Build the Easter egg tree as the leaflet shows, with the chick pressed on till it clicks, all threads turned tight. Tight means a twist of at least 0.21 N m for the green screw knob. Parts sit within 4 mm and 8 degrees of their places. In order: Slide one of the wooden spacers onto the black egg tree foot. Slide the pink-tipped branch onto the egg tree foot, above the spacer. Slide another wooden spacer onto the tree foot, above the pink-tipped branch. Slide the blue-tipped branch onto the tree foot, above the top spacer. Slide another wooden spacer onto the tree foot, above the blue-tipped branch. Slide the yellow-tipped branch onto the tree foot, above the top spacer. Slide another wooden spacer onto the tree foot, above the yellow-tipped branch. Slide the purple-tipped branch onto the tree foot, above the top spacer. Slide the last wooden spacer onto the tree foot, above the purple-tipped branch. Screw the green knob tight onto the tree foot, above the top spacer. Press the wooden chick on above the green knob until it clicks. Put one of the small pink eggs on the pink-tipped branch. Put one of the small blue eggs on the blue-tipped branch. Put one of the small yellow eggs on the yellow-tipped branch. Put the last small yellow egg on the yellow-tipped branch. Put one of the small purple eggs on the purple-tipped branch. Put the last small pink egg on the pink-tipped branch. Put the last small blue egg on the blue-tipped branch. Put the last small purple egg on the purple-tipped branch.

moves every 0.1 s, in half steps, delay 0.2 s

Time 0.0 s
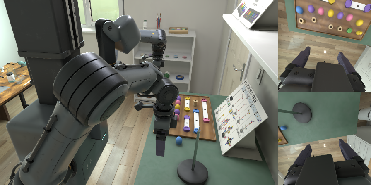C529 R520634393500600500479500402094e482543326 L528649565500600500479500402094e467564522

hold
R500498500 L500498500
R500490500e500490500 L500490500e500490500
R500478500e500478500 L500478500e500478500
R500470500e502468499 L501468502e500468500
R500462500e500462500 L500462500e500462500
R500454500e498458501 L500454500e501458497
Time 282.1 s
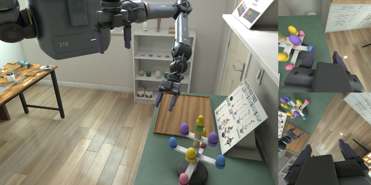C529 R479559434500600500415500448094e404468416 L527637456462571440415500553060e558542558

hold
hold
hold
hold
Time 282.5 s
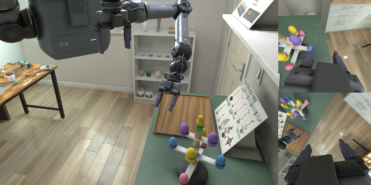C529 R479559434500600500415500448094e404468416 L527637456462571440415500553060e558542558

done
